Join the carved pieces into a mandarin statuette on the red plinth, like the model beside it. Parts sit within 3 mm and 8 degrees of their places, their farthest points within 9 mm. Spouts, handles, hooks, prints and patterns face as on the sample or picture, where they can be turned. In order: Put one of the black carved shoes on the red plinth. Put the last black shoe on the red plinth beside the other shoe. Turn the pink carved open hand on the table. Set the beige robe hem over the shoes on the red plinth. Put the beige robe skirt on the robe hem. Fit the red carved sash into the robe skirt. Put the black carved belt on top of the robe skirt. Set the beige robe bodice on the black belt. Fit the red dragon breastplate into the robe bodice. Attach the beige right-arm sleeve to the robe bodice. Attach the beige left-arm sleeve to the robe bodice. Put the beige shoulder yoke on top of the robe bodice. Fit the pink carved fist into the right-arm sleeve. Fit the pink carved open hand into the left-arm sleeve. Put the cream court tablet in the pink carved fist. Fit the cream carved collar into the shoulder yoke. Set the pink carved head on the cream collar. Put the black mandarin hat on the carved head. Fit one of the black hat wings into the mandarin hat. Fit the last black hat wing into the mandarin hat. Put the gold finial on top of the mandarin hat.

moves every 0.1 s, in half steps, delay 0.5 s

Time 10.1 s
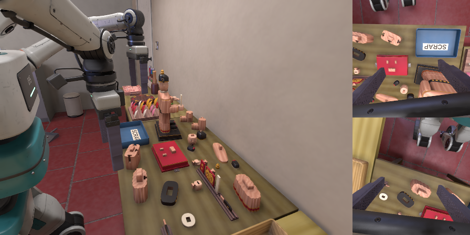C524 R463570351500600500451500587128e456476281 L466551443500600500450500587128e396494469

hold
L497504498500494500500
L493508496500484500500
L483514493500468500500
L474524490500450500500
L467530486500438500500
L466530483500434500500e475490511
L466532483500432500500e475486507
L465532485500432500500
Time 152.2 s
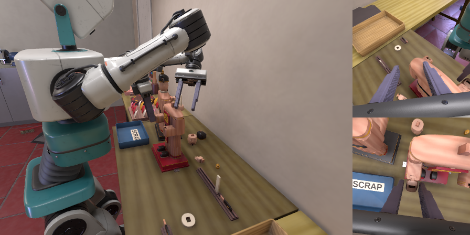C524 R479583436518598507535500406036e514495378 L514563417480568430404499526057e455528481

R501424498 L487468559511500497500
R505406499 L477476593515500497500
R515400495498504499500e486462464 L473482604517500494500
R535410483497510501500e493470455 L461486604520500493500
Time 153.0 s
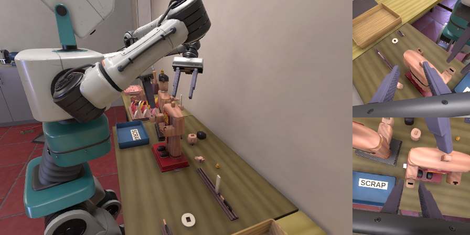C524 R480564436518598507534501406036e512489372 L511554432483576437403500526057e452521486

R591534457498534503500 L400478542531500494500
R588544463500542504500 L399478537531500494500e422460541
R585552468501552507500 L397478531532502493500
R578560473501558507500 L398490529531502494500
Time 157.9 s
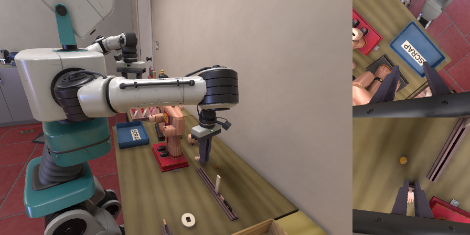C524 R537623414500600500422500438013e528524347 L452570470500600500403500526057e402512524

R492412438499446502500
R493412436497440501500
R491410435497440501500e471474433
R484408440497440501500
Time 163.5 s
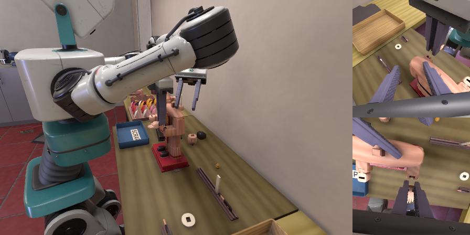C524 R492573406500600500535500406013e519498336 L514562418481569431404500526057e455528481

R519508506
R519508506500502500500
R517508507
R512510507
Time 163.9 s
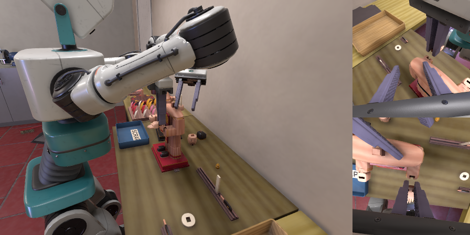C524 R492573406500600500535500406013e519498336 L514563417481569430403499526057e455528481

R507512504
R504512500
R503514499
R502514501
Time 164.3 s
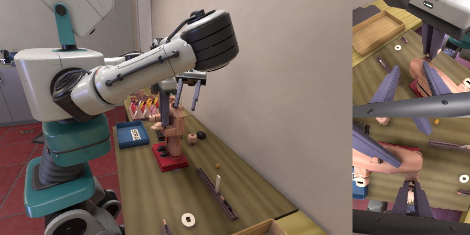C524 R496574407500600499534499406013e520500337 L514563417480568430403499526057e455528481

R502516501
R502516501502500501500
R502510501
R502502501
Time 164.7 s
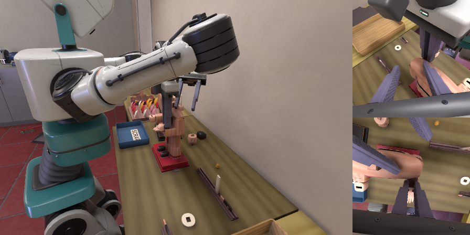C524 R497577408500600500534500406013e521501337 L514563417480568430403499526057e455528481

hold
hold
hold
R502500501500500500510
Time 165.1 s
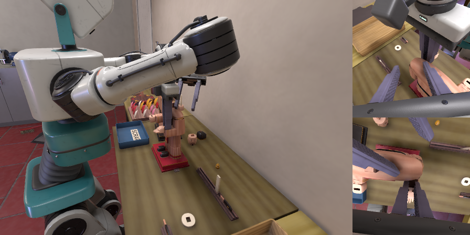C524 R497579408500600500534500406013e521502337 L514563417480568430403499526057e455528481

hold
hold
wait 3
R500494500
R499482502
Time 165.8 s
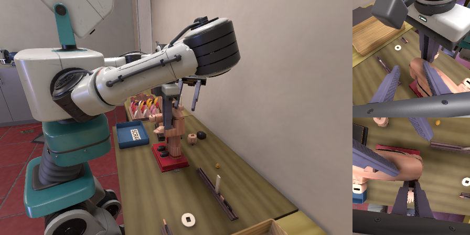C524 R497579408500600500534500406013e521502337 L514563417480568430403499526057e455528481

R494482510
R485496519e496482528
R485510519
R492520509
R500526500
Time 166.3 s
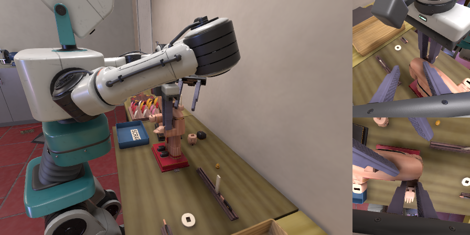C524 R497578408500600500534500406023e521502337 L514563417480568430403499526057e455528481

R502528497
R502520497
R502504497
R502500497
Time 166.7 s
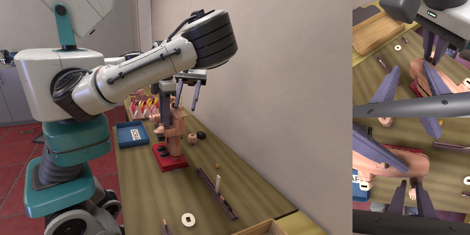C524 R495577411500600500534500406023e521499341 L514563417480568430403499526057e455528481

R501500498
hold
hold
hold
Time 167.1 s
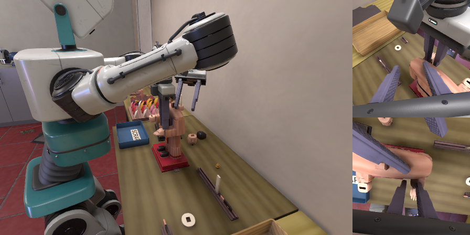C524 R494579411501600501534500406023e521500341 L514563417481569430403499526057e455528481

hold
R502502501
R503502502
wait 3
R503488499
R502474492500496500500
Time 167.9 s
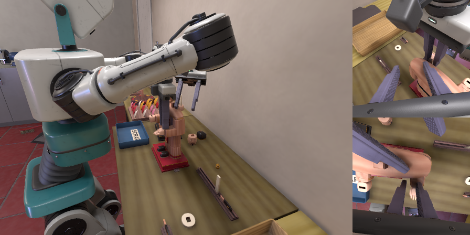C524 R494579410500600500534500406023e521500341 L514563417480568430403499526057e455528481

R507478463501486498500
R513492429500474496500
R519506410500466496500
R526520406502460497500
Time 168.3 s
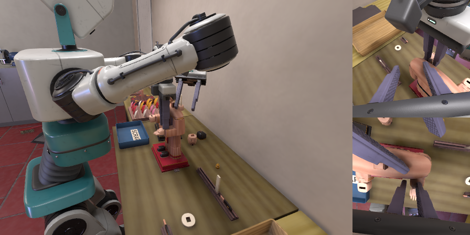C524 R495579410500600500534500406023e521500341 L514563417480568430403499526057e455528481

R538530413502454497500
R552534421501446494500
R566538436503438495500
R577542454505434496500
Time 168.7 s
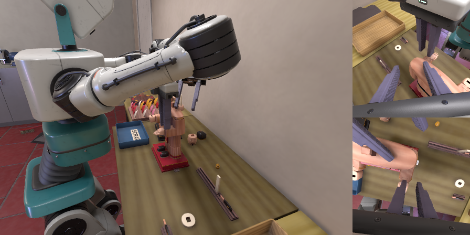C524 R496575400502600501547500411023e519502331 L514563417480568430403499526057e455528481

R587544469506432494500
R591544478507430495500
R591544485508430498500
R590542487508432498500
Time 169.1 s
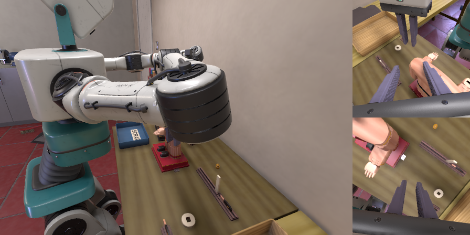C524 R505581381504600505576500435023e512517306 L514563417480568430403499526057e455528481

R585538488508436498500
R572534490507444499500
R552526493505460499500e515492518
R533516498504476498500e509490512
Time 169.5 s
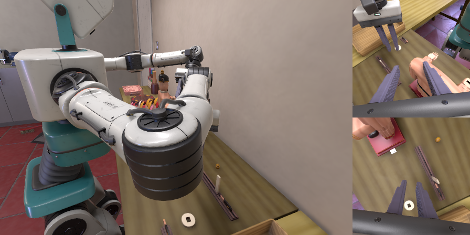C524 R524591375502599513598501480023e503528294 L514563417480568430403499526057e455528481

R516506500501488498500
hold
R502500501
R502500501
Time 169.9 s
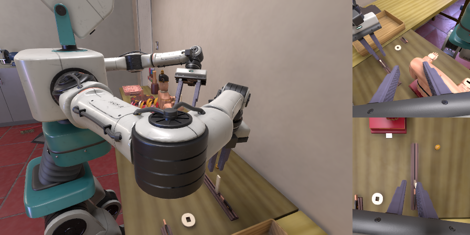C524 R540599372494598518597501524023e504529295 L514563417480568430403499526057e455528481

R502502501
R499514502500498500500
R499530502500494500500
R499544502
R500552500502498501500
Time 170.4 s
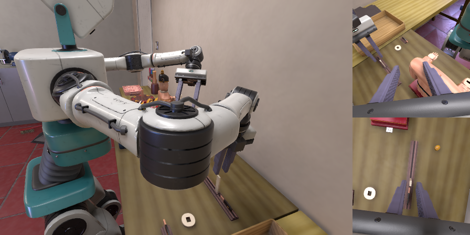C524 R543600371494598518595500532023e506527297 L514563417480568430403499526057e455528481

R500548500
R502538501
R502520501
hold
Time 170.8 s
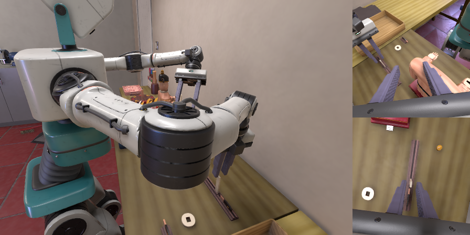C524 R543604372493598518594500534023e506528297 L514563417480568430403499526057e455528481

hold
R502502501
R502502501
R502502501500500500477
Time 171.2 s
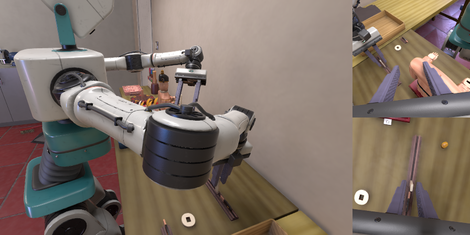C524 R543613371493598519594500535023e507529298 L514563417480568430403499526057e455528481

hold
hold
hold
hold
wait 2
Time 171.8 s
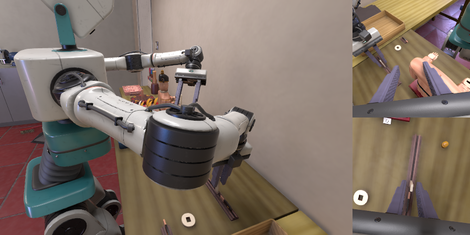C524 R543614371493598519594500535023e507529298 L514563417480568430403499526057e455528481

hold
R502492501
R502478501
R496458502
R490440506
R471434515
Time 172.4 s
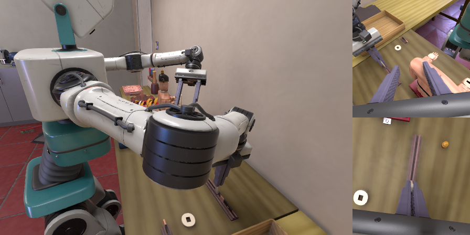C524 R543614371493598519594500535004e507529298 L514563417480568430403499526057e455528481

R445436528
R429440536
R423442539499500502500
R420444540
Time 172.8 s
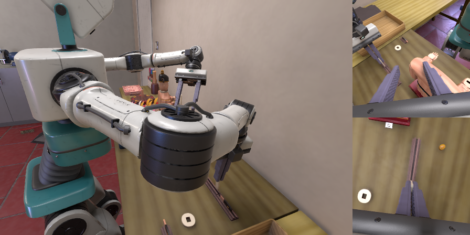C524 R542607372493598519594500535004e506529297 L514563417480568430403499526057e455528481

R420444540e512474519
R420444540
R420444540
R422446541
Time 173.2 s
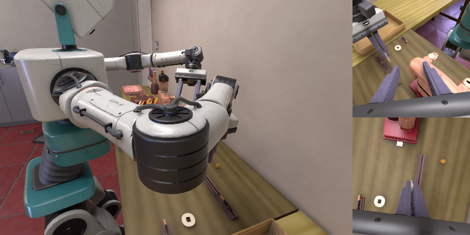C524 R530593378494598519594499535004e504528296 L514563417480568430403499526057e455528481

R422446543
R426446550e525440558
R430448559e524430571
R440450569e520426585
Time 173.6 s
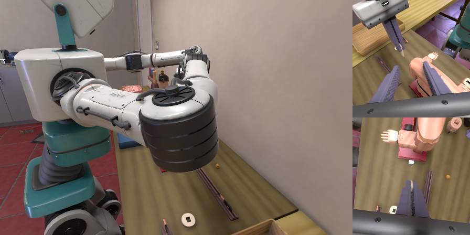C524 R512580386494598518594499534004e507523299 L514563417480568430403499526057e455528481

R450452580e514426593
R459456587
R467462594
R474468598
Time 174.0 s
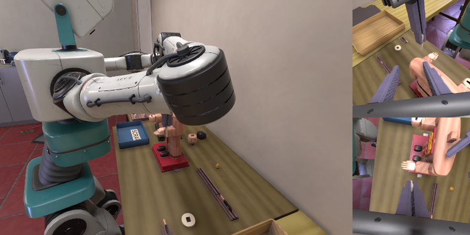C524 R495568396494598518594499534004e512512309 L514563417480568430403499526057e455528481

R480474599
R485498586e490474586
R488536565
R496556539
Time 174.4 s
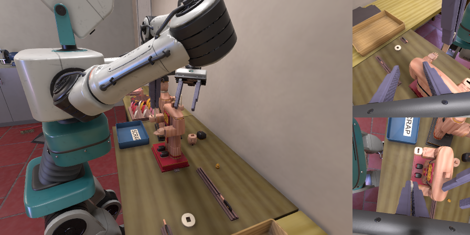C524 R484558413494598518594500535004e516496329 L514563417480568430403499526057e455528481

R500552516
R502532504500500500500
R503514499
hold
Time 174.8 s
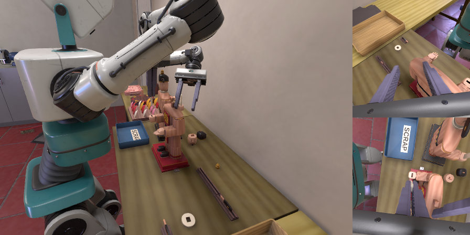C524 R480555433493598518594500535004e515488351 L514563417480568430403499526057e455528481

hold
R502500501
R500504500
R501510498
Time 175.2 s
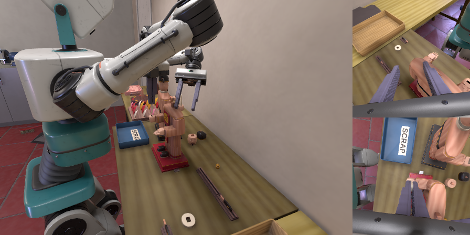C524 R479564437493598518594500535004e516490357 L514563417480568430403499526057e455528481

R501514498502498501500
R501514498503498499500
R500512500502500497500
R500510500501500494500
R498510499502500492500
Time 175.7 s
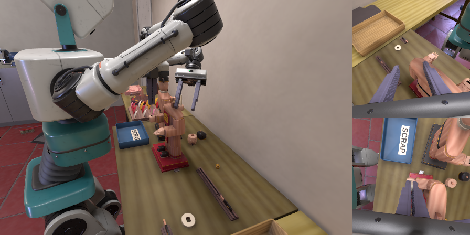C524 R479565436493598518594500535004e516490357 L514563417480568430403499526057e455528481

R498512499503500490500
R498514499
R500518500501500498500
R502522501
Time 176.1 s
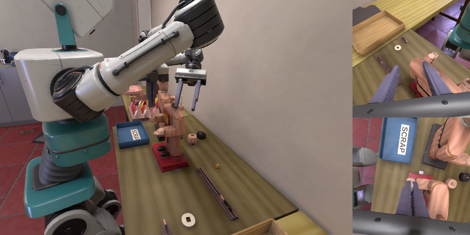C524 R479567436495598520594498535004e517491357 L514563417480568430403499526057e455528481

R502524501
R500520500
R500512500
hold
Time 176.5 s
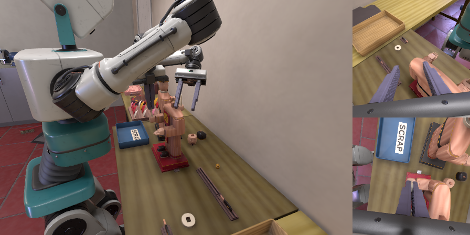C524 R478570436500598521593492535004e516489358 L514563417480569430403499526057e455528481

hold
R502502501496500507500
R505498503496500511500
R507496504495500513500
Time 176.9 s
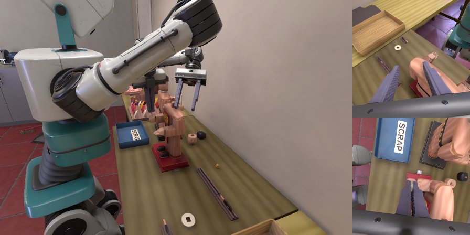C524 R479573436501598522593491535004e516490359 L514563417480568430403499526057e455528481

R506492501496500511500
R503494502
R502498501501500498500
hold
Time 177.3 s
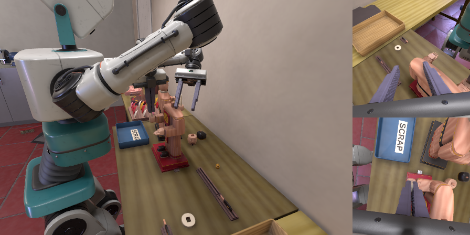C524 R479573436498598521593494535004e517491359 L514563417480568430403499526057e455528481

hold
hold
R502500501500502500540
R502500501500502500540
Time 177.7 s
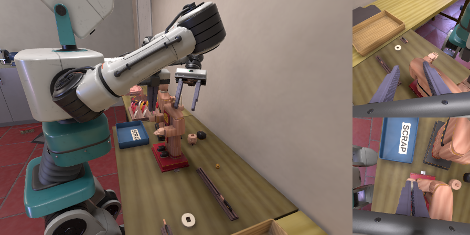C524 R479572436492598518594501535004e519494358 L514563417480568430403499526057e455528481

R502500501500500500540
R502500501500500500540
R502500501500500500540
R502500501500500500526
hold
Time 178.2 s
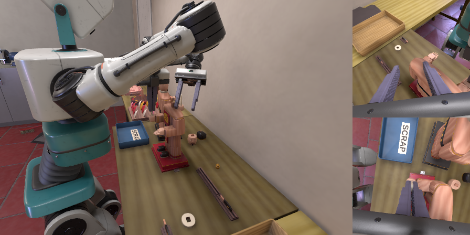C524 R479572436493598519594500535004e518493358 L514563417480568430403499526057e455528481

hold
hold
hold
L504512505
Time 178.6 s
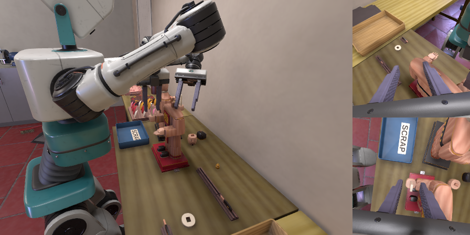C524 R479572436493598519594500535044e518493357 L514563417480568430403499526057e455528481

L503502506
R502492501e494490499 L503496506
R500476500
R499452497 L500488500
R501424494 L501476498
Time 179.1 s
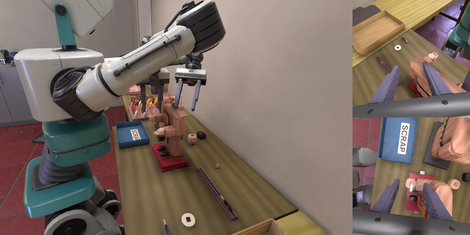C524 R479572436493598519594500535057e518493357 L514563417480568430403499526057e455528481

R510424474498500499500 L493464508503500499500
R523452439497502498500 L480456523505500499500
R534490416497502498500e503514414 L463468545511500497500
R537518406496502500500e503528405 L446494566516500496500e453482582
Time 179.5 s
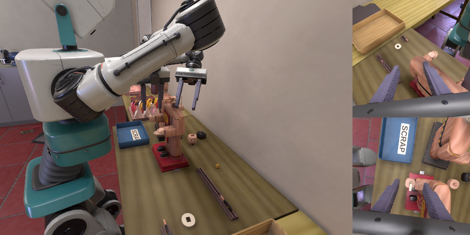C524 R480569436493598519594500535057e517492357 L514562418481570431403500526057e455527481

R538534404494502499500 L433514577519500495500e445488588
R538540404494504499500 L425522575522500494500e435492585
R537546406494504499500 L421526566526502494500e433486573
R537550406494504499500 L417528556532502493500e436482560
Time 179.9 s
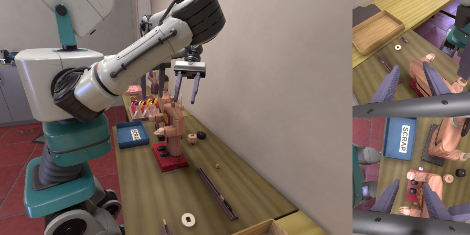C524 R482555430494598518594500534057e516489348 L512555420482571432403500526057e453523483

R535554410493504496500 L418528548533500494500e440480549
R536558412493504496500 L420528540534500492500e447476537
R537562415492504498500 L424528533534502492500e456474525
R534564416492504498500 L426528525536502493500
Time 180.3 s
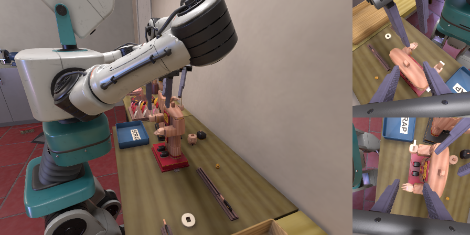C524 R490561409495599516595500532057e516497327 L499556436486581443403501526057e441520502

R535566419492504498500 L428526521535500495500
R534568420492504498500 L428524521533500494500
R534568420490506497500 L438522520529500494500
R535568419490506497500 L457516515521500496500
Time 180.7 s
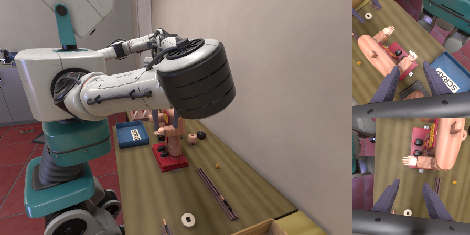C524 R498572389496599513596500530057e511512307 L481562446492593464403501526057e428516513

R535568419493506496500 L475508507512500500500
R535568419493504496500e431546468
R532568428492504498500 L498500499500502500500
R527568444494504499500
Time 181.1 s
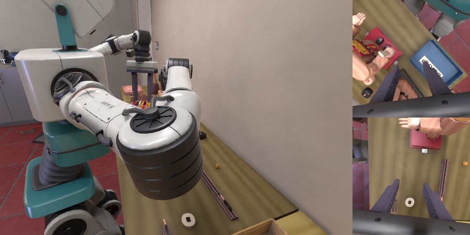C524 R505587372497600508596501527057e500529292 L465568451498599490403501526057e420510516

R517564462495502497500
R509550480
R502530492
R501512498
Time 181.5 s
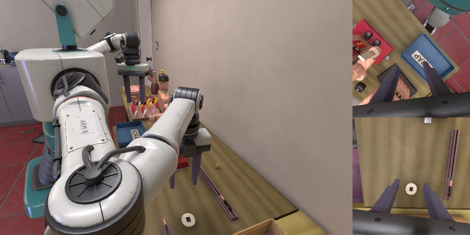C524 R512602354499600503597500523057e485540283 L459570453500600501403500526057e419508516

hold
hold
hold
hold
